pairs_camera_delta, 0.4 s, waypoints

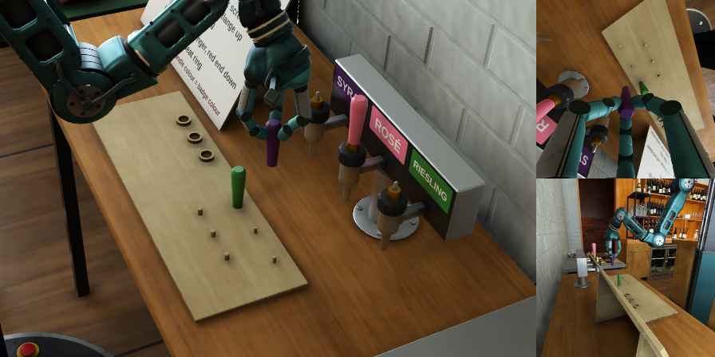R 9 -75 1310, -4 75 66, -82 -40 41, 18, tips 0 -16 151, 15 9 151, -15 9 151. Base. Camera 1010, 4 -75 -66

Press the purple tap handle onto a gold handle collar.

position x=+47 y=-95 z=-6 rotation rx=+0.3 ry=-0.6 rz=+0.0 grip=-14 thumb thumb_x=+0 thumb_y=+23 thumb_z=-13 index index_x=-29 index_y=-17 index_z=-22 middle middle_x=+29 middle_y=-18 middle_z=-22 | base forward=+0 left=+0 turn_left=+0.0
